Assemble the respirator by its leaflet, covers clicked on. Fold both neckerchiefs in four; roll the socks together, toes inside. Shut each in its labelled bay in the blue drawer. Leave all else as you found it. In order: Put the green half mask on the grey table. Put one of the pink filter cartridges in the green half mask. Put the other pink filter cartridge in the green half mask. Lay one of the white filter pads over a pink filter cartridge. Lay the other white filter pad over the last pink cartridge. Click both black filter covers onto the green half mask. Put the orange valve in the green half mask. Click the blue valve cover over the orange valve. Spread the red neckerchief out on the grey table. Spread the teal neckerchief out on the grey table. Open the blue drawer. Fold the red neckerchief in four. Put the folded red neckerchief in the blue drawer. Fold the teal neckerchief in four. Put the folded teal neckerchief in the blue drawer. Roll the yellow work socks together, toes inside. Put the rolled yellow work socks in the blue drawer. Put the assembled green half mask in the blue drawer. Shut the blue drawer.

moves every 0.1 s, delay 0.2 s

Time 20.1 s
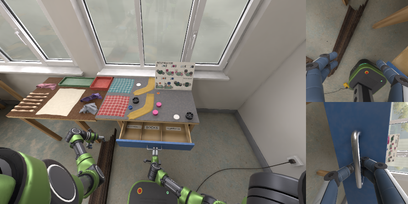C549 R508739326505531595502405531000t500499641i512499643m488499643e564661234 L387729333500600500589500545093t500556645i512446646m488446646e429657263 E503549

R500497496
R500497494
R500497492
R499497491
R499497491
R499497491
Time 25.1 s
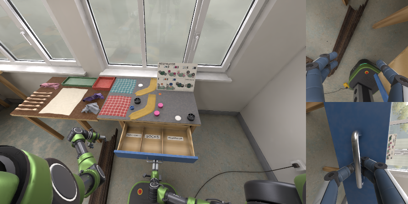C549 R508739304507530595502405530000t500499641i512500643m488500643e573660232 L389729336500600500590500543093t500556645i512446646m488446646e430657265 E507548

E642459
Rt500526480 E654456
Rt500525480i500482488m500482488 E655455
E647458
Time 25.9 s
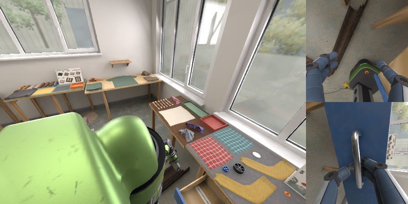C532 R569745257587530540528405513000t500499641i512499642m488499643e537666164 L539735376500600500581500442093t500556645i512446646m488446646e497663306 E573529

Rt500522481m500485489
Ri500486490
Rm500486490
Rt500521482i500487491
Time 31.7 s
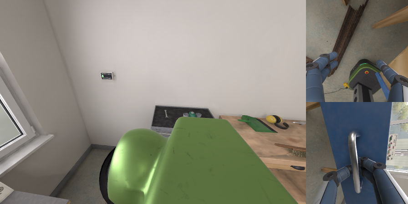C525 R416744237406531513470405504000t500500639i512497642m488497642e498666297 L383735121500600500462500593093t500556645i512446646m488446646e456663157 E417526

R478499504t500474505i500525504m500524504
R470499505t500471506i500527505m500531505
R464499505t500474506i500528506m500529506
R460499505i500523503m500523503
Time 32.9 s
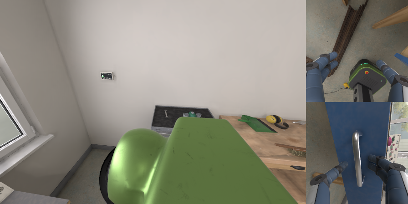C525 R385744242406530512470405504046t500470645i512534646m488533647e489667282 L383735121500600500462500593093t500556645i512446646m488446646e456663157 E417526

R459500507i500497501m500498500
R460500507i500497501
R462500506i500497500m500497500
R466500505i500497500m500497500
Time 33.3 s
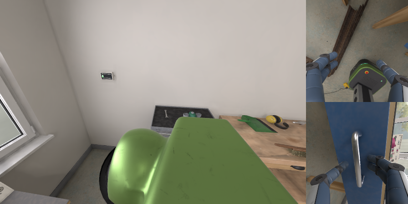C525 R371744244405530512470405504043t500471645i512531647m488531646e479666277 L383735121500600500462500593093t500556645i512446646m488446646e456663157 E417526

R472500505
R479499504m500498500
R487499503m500498501
hold
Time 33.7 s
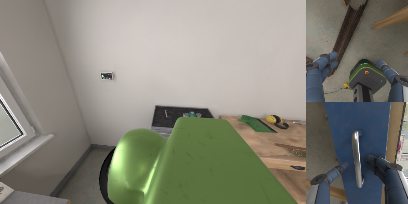C525 R360744246405530513470405504040t500471645i512527647m488528646e471664273 L384735121500600500462500593093t500556645i512446646m488446646e456663157 E417526

R498500501
hold
Rm500501500
hold
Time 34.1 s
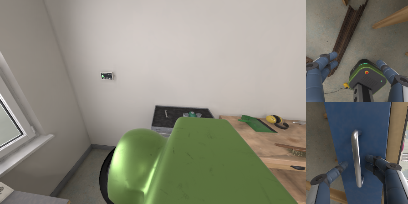C525 R357744246406530513470405504039t500471645i512527647m488526647e469663273 L384735121500600500462500593093t500556645i512446646m488446646e456663157 E417526

Ri500501500m500502500
R498499501
R496499501
R494499501
R493500501i500502501m500503501
R493500501
R493500501499501499500i500502501
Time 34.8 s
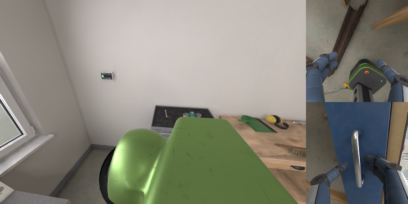C525 R356744246406530513470405504039t500471645i512527646m488526646e468663272 L384735121500600500462500593093t500556645i512446646m488446646e456663157 E417526

R493499501m500503500
R493499501
R492499501500500500500
R492499502i500502500
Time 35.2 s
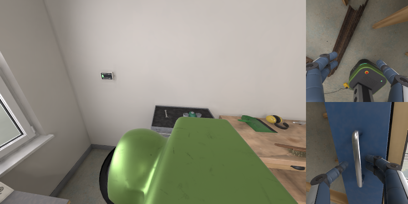C525 R354744246406531513469405505040t500471645i512528647m488528647e465662271 L384735121500600500462500593093t500556645i512446646m488446646e456663157 E417526

R492499502
R493499502
R501499501
hold
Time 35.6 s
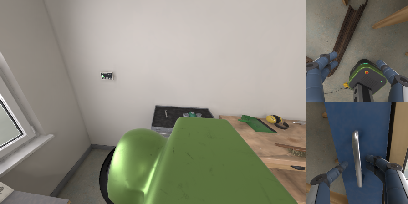C525 R352744247406531513469405504040t500471645i512527646m488528646e463661271 L384735121500600500462500593093t500556645i512446646m488446646e456663157 E417526

Ri500503501m500502501
Rm500501501
Ri500502501
R500499500
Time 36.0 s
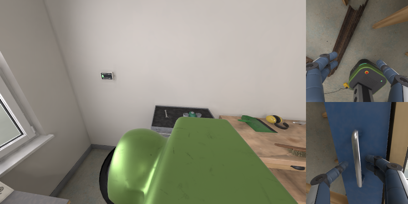C525 R352744247406531513469405504041t500471645i512528647m488529647e464661271 L384735121500600500462500593093t500556645i512446646m488446646e456663157 E417526

hold
R507497499
R518493498
R534489496i500499500m500499500
R547486495
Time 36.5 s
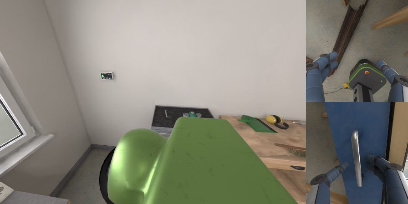C525 R353744246406531513469405505041t500471645i512529647m488529647e466662272 L384735121500600500462500593093t500556645i512446646m488446646e456663157 E417526

R548482491502497500500
R540479488505493500500
R524479486508488500500
R507481485511484500500
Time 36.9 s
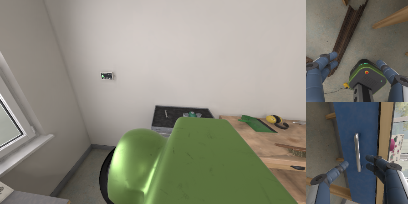C525 R368738243406532511468405502041t500471645i512528647m488528647e482666278 L384735121500600500462500593093t500556645i512446646m488446646e456663157 E417526

R496482484513482500500
R491483484513481500500
R491483484513481500500
R492484484513481500500
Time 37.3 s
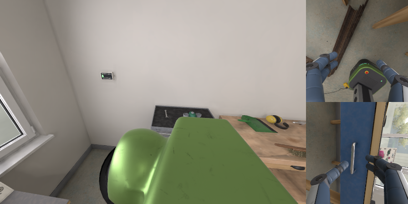C525 R369732237405532496470406482041t500471645i512528647m488528647e484666280 L383735121500600500462500593093t500556645i512446646m488446646e456663157 E417526

R493485485514481500500
R494486486514481500500
R495486487514481499500
R496487488513481499500
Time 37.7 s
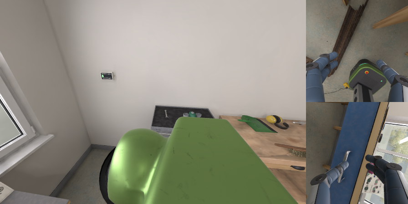C525 R366727231408534480476411461041t500471645i512528647m488528647e483666279 L384735121500600500462500593093t500556645i512446646m488446646e456663157 E417526

R497487488513481499500
R498488489514482499500
R499488490514482499500
R500488491514481499500
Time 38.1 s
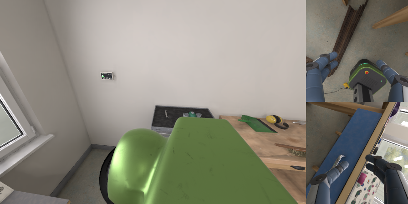C525 R365723227415540466485419443041t500471645i512528647m488528647e482666279 L384735121500600500462500593093t500556645i512446646m488446646e456663157 E417526

R501489492514481499500
R502489493514481499500
R503490495514482498500
R504490496514482498500
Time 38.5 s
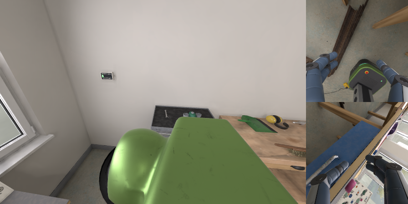C525 R365720223424548456498430428041t500471645i512528647m488528647e481666278 L384735121500600500462500593093t500556645i512446646m488446646e456663157 E417526

R504490497514482498500
R504490498514482498500
R504492499511485499500
hold
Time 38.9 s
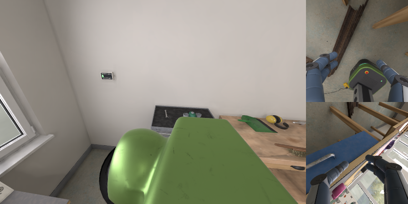C525 R366717222436557449513443419041t500471645i512528647m488528647e480666278 L384735121500600500462500593093t500556645i512446646m488446646e456663157 E417526

hold
hold
R501499501500500500500
hold
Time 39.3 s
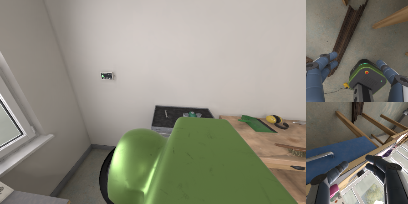C525 R367716222440561448519448417041t500471645i512528647m488528647e480666278 L384735121500600500462500593093t500556645i512446646m488446646e456663157 E417526

R501498501501499500500
R503496501505493499500
R504493501510488499500
R506491502513484498500
R507491504514482498500
R507491505514482498500
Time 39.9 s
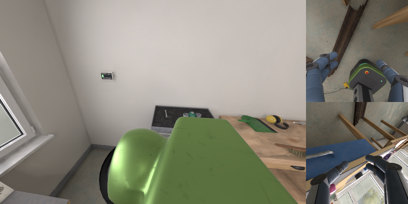C525 R368714222447566447528455415041t500471645i512528647m488528647e479666277 L384735121500600500462500593093t500556645i512446646m488446646e456663157 E417526

R507491507514482497500
R508490508515482497500
R508490509515482497500
R508490510515482498500
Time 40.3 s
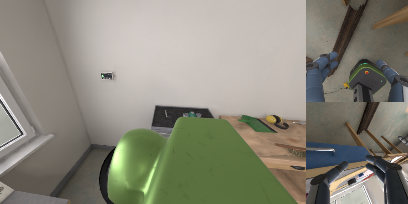C525 R371712224461577449545468417041t500471645i512528647m488528647e478665277 L384735121500600500462500593093t500556645i512446646m488446646e456663157 E417526

R508490511514482498500
R508489513514482497500
R508488514514482497500
R508488515515482497500
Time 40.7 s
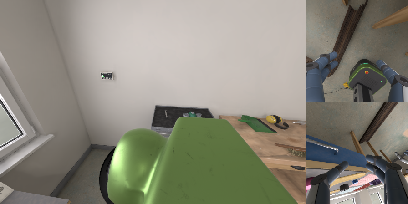C525 R374709227473586457561480424041t500471645i512528647m488528647e477665277 L384735121500600500462500593093t500556645i512446646m488446646e456663157 E417526

R508488516515482497500
R507487517515482497500
R507487517514482497500
R507486518514482497500
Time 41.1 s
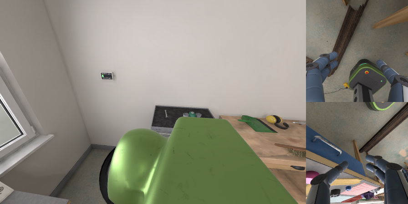C525 R376705233485593468576490436041t500471645i512528647m488528647e475665276 L384735121500600500462500593093t500556645i512446646m488446646e456663157 E417526

R507486519515482497500
R506485520515482497500
R505484520515482497500
R505485519513484497500
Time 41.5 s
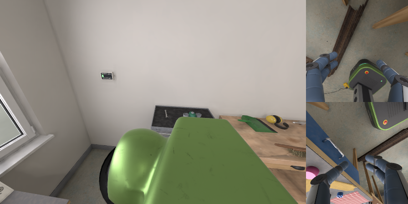C525 R379700239494598482588497452041t500471645i512528647m488528647e474665276 L384735121500600500462500593093t500556645i512446646m488446646e456663157 E417526

R504486518512486497500
R504489515510489498500
R503492511507491498500
R502495507504495499500
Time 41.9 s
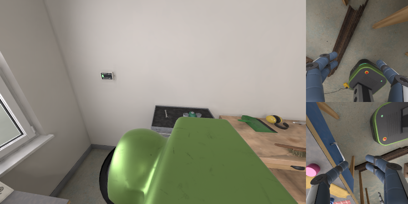C525 R380696245499600496595500468041t500471645i512528647m488528647e473664276 L384735121500600500462500593093t500556645i512446646m488446646e456663157 E417526

hold
hold
R501499501
hold
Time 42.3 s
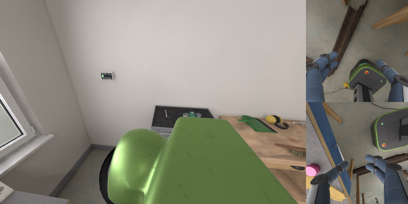C525 R380694247500600500596500472041t500471645i512528647m488528647e473664276 L384735121500600500462500593093t500556645i512446646m488446646e456663157 E417526

hold
R501498501 L501497501
R501494501e499495500 L501494501e499495500
R501489501e499489500 L501489501e499489500
R501483501e500482500 L501483500e499482499
R501477501e499477500 L501477500e499477499
R501472500e499474499 L501471500e500474500
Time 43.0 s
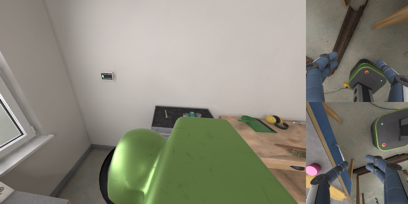C525 R380693247500600500596500472041t500471645i512528647m488528647e473662276 L384733121500600500462500593093t500556645i512446646m488446646e457660157 E417526

R501467500e498473499 L501466501e500473500
R501468501e498473499 L501467501e500473500
R501471501e499473500 L501470501e500473500
R501473501e499473500 L501472501e499473500
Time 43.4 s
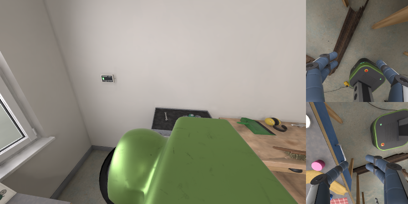C526 R382690245500600500597500474041t500471645i512528647m488528647e473660275 L387730118500600500460500592093t500556645i512446646m488446646e460658157 E417526

R501473501e499473500 L501472501e499473500
R501472501e499473500 L501472501e499473500
R501473501e500473500 L501473501e499473499
R501473501e499473500 L501473501e499473499
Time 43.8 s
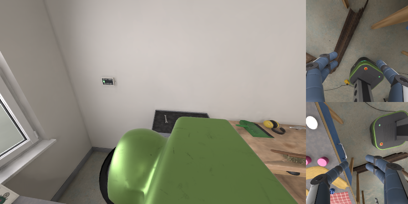C526 R385690246500600500596500473041t500471645i512528647m488528647e476661275 L389730119500600500461500592093t500556645i512446646m488446646e462660157 E417526

R501472501e499473500 L501472500e499473499
R501473501e499473500 L501472500e499473499
R501472500e499473500 L501472500e499473499
R502473500e499473500 L501472501e499473500
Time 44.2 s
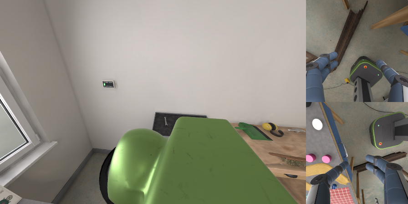C526 R382692247500600500596500473041t500471645i512528647m488528647e474663276 L386732121500600500462500592093t500556645i512446646m488446646e459662158 E417526

R502472501e499473500 L501472501e499473500
R501473501e500473500 L501472501e499473500
R501474501e500473500 L501473501e499473499
R501474501e499473500 L501473501e499473499
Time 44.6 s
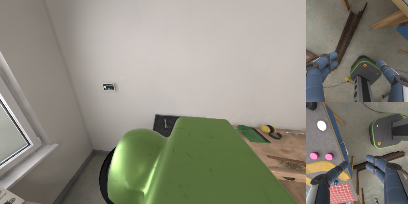C526 R387692247500600500596500473041t500471645i512528647m488528647e478662276 L391732121500600500461500592093t500556645i512446646m488446646e464661158 E417526

R501473501e499473500 L501473501e499473499
R501473501e499473500 L501473501e499473499
R501473501e499473500 L501473501e499473499
R501475501e500473500 L501474501e499473499
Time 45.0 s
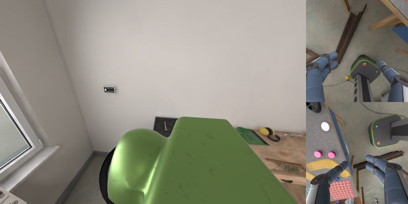C526 R382690247500600500596500473041t500471645i512528647m488528647e474660276 L386730121500600500462500592093t500556645i512446646m488446646e459659158 E417526

R502479501e501474500 L501478501e498473499
R502485501e501480500 L501484501e498479499
R502491501
hold
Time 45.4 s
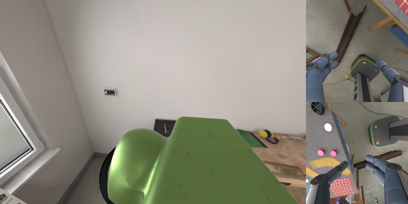C526 R385693244500600500596500473041t500471645i512528647m488528647e477663273 L389733118500600500462500592093t500556645i512446646m488446646e462661155 E417526

hold
hold
hold
hold
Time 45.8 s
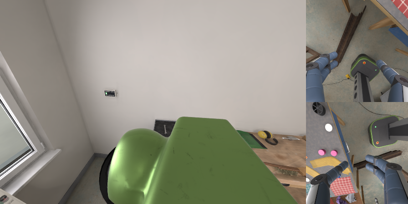C526 R388697248500600500596500473041t500471645i512528647m488528647e480667278 L393738122500600500461500592093t500556645i512446646m488446646e465665159 E417526

R501499501 B501498497
B502494492
B504489485
B507484478
B509479472
